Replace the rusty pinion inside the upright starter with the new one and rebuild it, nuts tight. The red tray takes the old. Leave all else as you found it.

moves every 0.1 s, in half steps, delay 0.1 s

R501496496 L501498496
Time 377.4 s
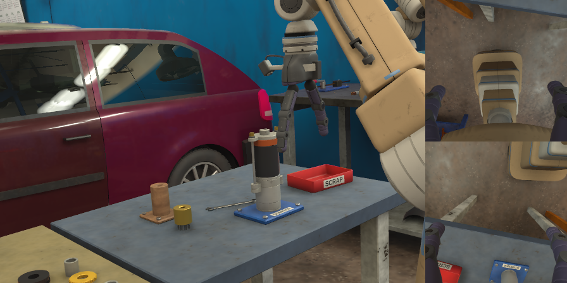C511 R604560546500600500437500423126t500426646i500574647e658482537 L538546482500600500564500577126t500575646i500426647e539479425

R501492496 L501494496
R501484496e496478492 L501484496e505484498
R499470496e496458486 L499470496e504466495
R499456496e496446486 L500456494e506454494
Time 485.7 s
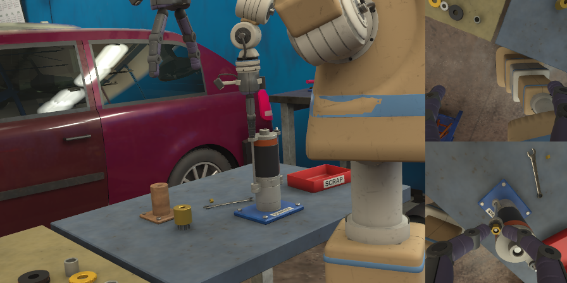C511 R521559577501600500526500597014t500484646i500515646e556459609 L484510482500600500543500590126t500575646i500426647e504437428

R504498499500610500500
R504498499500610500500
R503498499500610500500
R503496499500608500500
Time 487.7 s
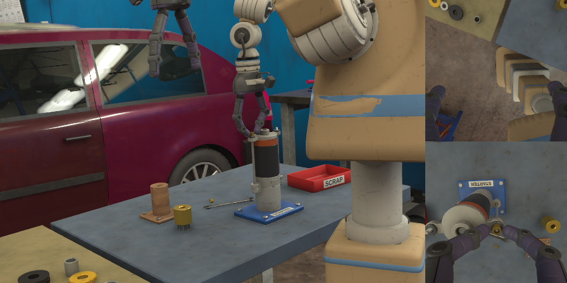C511 R521559577500600500408501460015t500484646i500515646e554468614 L484510482500600500543500590126t500575646i500426647e504437428

R502498501499562502500
R502498501499524502500
R504498499500504500500
hold
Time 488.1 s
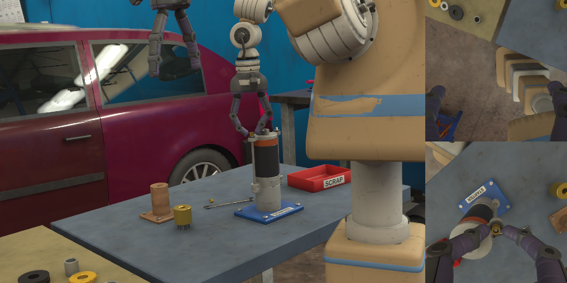C511 R521559577500600500400500497015t500484646i500515646e555468615 L484510482500600500543500590126t500575646i500426647e504437428

R503498499t500504500i500496500
hold
Rt500504500i500496500
Rt500504500i500499500
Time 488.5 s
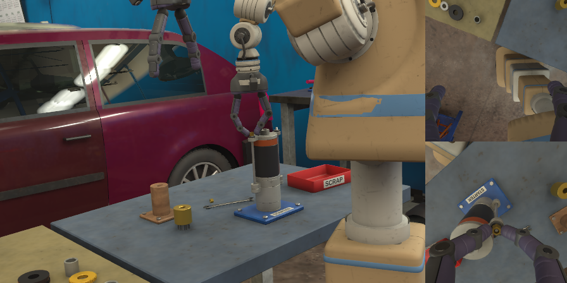C511 R521559577500600500400500496008t500488646i500513647e554468615 L484510482500600500543500590126t500575646i500426647e504437428

Rt500501500i500497499
Rt500504498i500492497
R503498499500494500500t500505497i500489495
R503498499500456500500i500490496
R503498499500414500500t500506498i500490496
R503498499500396500500e500490494
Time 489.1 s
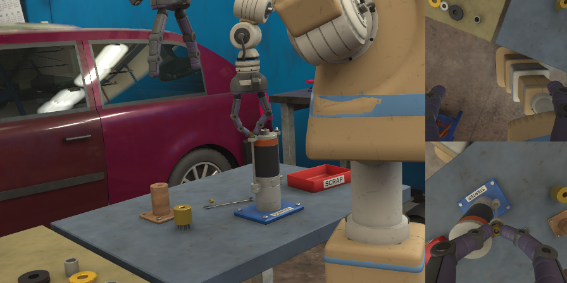C511 R521559577500600500403500475006t500488645i500511646e554468614 L484510482500600500543500590126t500575646i500426647e504437428

R503498499500390500500
R503498499500392500500
R503498499500392500500e502488494
R503498499500390500500
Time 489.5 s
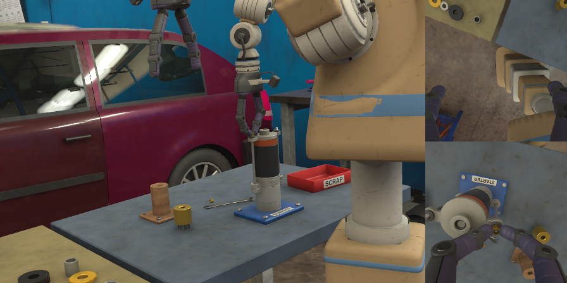C511 R521559577500600500451500413006t500488646i500511646e555466613 L484510482500600500543500590126t500575646i500426647e504437428

R504498499500394500500
R504498499500390500500
R504498499500390500500e503488492
R503498499500390500500
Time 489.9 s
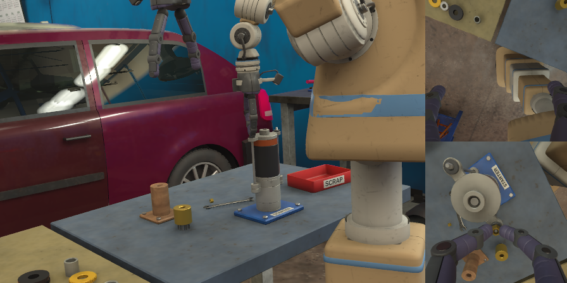C511 R521559577500600500529500404006t500488646i500511646e555463612 L484510482500600500543500590126t500575646i500426647e504438428

R504498499500392500500
R504498499499390502500e502488494
R504498499499392502500
R504498499500394500500
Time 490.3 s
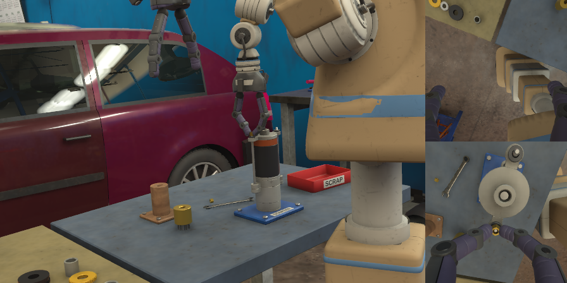C511 R521559577500600500589500455006t500488646i500511646e556461610 L484510482500600500543500590126t500575646i500426647e504437428

R504498499500392500500
R503498499500390500500t500507497i500492497e500490489
R503498499500392500500
R504498499500394500500
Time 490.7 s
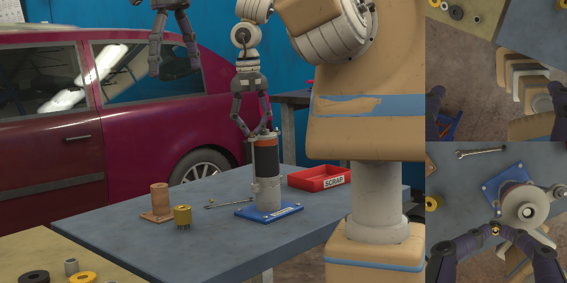C511 R521559577500600500591500541006t500488646i500511646e556459609 L484510482500600500543500590126t500575646i500426647e504437428

R504498501500390500500e500490489
R502498501500390500500
R503498499500390500500
R504498499499392502500e499504502
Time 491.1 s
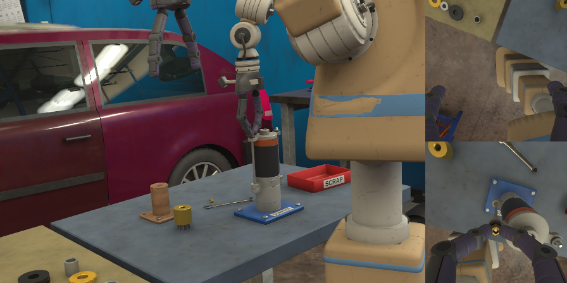C511 R521559577501600500542500591006t500488646i500511646e556456606 L484510482500600500543500590126t500575646i500426647e504437428

R504498499499392502500
R502498501500392500500
R502498501500398500500
R503498499500438500500
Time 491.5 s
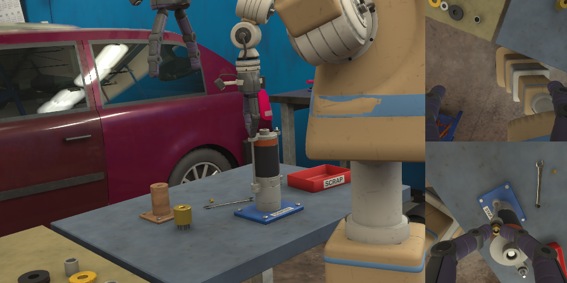C511 R521559577500600500464500593006t500488646i500511646e557456606 L484510482500600500543500590126t500575646i500426647e504437428

R504500499500478500500
hold
R502498501
hold
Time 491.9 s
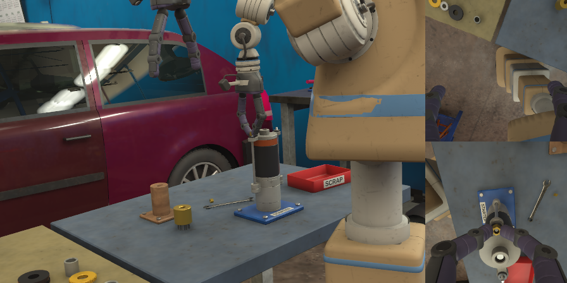C511 R521559577500600500447500585006t500489645i500512646e557456606 L484510482500600500543500590126t500575646i500426647e504437428

Rt500505498i500493498
Rt500502499i500498499
Rt500499500i500501500
Rt500497500i500503500
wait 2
R503498499500506500500t500499500
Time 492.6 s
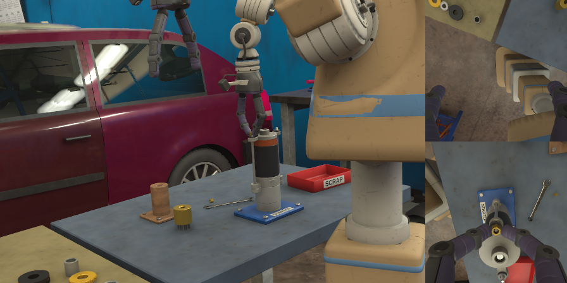C511 R521559577500600500447500585012t500486645i500514646e557456606 L484510482500600500543500590126t500575646i500426647e504437428

R503498499500544500500t500499500i500501500
R504496499500584500500t500498500i500501500
R504496499500604500500
R502496501500608500500i500501500e498508506
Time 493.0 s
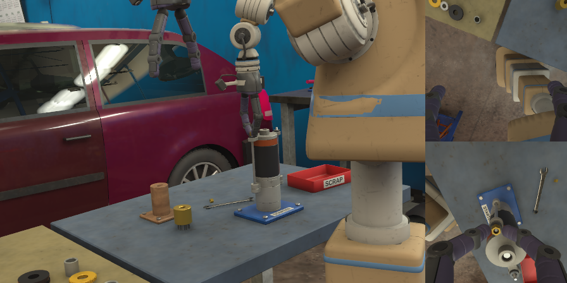C511 R522559577501600500497500600015t500484646i500515646e556458608 L484510482500600500543500590126t500575646i500426647e504437428

R502496501500608500500
R503496499502610501500
R503498499502606501500
R503498499500606500500
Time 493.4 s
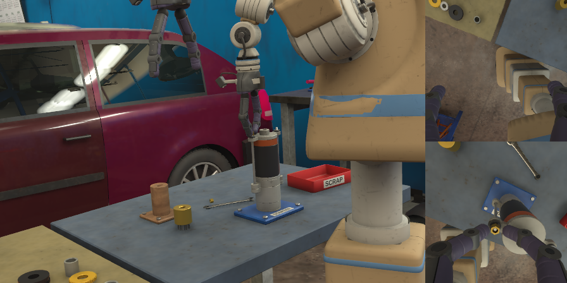C511 R522559577500600500570500572016t500483646i500516646e556460610 L484510482500600500543500590126t500575646i500426647e504437428

R503498499500608500500e498510506
R503498499500610500500
R503498499500610500500
R503498499500610500500e496510505
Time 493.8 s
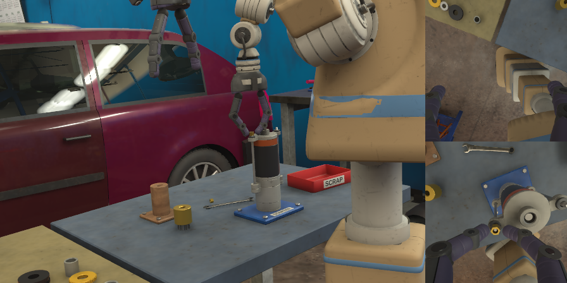C511 R522559577500600500600500500016t500483646i500516646e556462611 L484510482500600500543500590126t500575646i500426647e504438428

R503498499500608500500
R503498499500606500500
R503498499500610500500
R503498499500608500500e497508503
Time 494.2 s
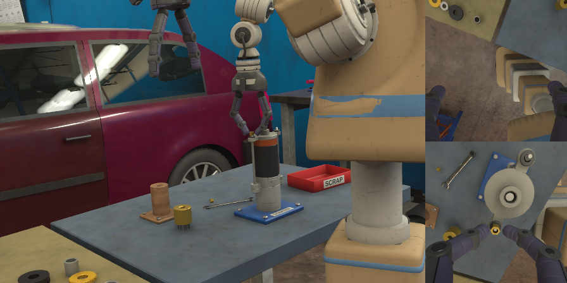C511 R522559577500600500576500435016t500483646i500516646e555465613 L484510482500600500543500590126t500575646i500426647e504438428

R502498501500610500500
R503498499500608500500
R503498499500610500500
R502498501500610500500e497508503
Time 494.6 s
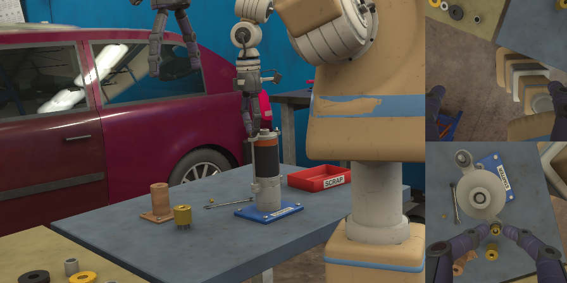C511 R522559577500600500506500400016t500483646i500516646e555467614 L484510482500600500543500590126t500575646i500426647e504438428

R502498501500608500500
R503498499500610500500
R503498499500608500500
R502498501500610500500e497510503
